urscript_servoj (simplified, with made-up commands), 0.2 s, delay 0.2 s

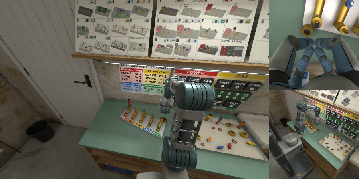R joints -8 5 11 112 1 57 -38, 566 46 126, 0 -1 -100, 75 66 -1, 10, tips 0 -14 158, 15 0 158, 0 14 158, -14 0 159. Torso joints 550. Base. Camera 25 180 735, 78 15 -61, 19 -98 0
servoj([-0.1480, 0.0805, 0.1856, 1.9602, 0.0096, 0.9983, -0.6596])
rq_move(240)
set_thumb([0.000, -0.014, 0.158])
set_index([0.015, 0.000, 0.158])
set_middle([0.000, 0.014, 0.158])
set_ring([-0.014, 0.000, 0.159])
set_torso([0.550])
set_base([0.000, 0.000, 0.0000])

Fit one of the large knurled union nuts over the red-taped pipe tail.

servoj([-0.0970, 0.0443, 0.2359, 1.9039, -0.0209, 1.0463, -0.8467])
rq_move(172)
set_thumb([0.000, -0.036, 0.157])
set_index([0.035, 0.000, 0.157])
set_middle([0.000, 0.035, 0.157])
set_ring([-0.035, 0.000, 0.157])
set_base([0.000, 0.000, 0.0004])
